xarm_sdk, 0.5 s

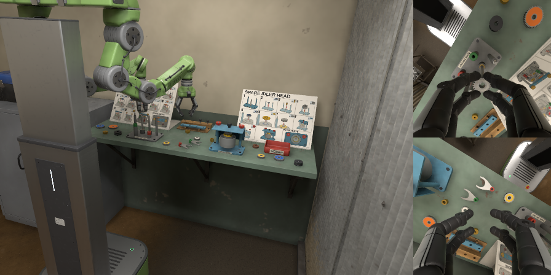R 434 -328 170, 0 0 -100, -50 86 0, 29, tips 18 -23 147, 18 22 146, -18 22 146, -18 -23 146. L 444 -61 153, 0 0 -100, 82 58 0, 4, tips 19 9 145, 18 -10 145, -18 -10 145, -18 10 145. Base. Camera -944 -836 626, 89 25 -37, 29 -96 4
right.set_servo_cartesian([434.4, -328.4, 170.4, 180.0, -0.1, -149.8])
right.set_gripper_position(197)
right.move_thumb(18.4, -22.7, 146.6)
right.move_index(18.4, 22.5, 146.4)
right.move_middle(-18.4, 22.5, 146.4)
right.move_ring(-18.4, -22.9, 146.4)
left.set_servo_cartesian([443.9, -60.6, 153.4, 180.0, -0.1, 125.2])
left.set_gripper_position(25)
left.move_thumb(18.6, 9.4, 145.3)
left.move_index(18.4, -10.3, 145.1)
left.move_middle(-18.4, -9.8, 144.9)
left.move_ring(-18.4, 9.9, 144.9)
base.move(0.0, 0.0, 0.0)

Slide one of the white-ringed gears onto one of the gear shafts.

right.set_servo_cartesian([434.7, -328.7, 170.1, 180.0, -0.2, -149.8])
right.set_gripper_position(198)
right.move_thumb(18.4, -23.0, 146.2)
right.move_index(18.4, 22.8, 146.5)
right.move_middle(-18.4, 22.8, 146.5)
right.move_ring(-18.4, -23.3, 146.5)
left.set_servo_cartesian([442.0, -58.7, 137.7, 180.0, -0.2, 125.2])
left.set_gripper_position(0)
left.move_thumb(16.9, 1.5, 141.5)
left.move_index(21.4, -0.3, 141.1)
left.move_middle(-15.4, 1.3, 140.2)
left.move_ring(-15.4, 0.9, 140.9)
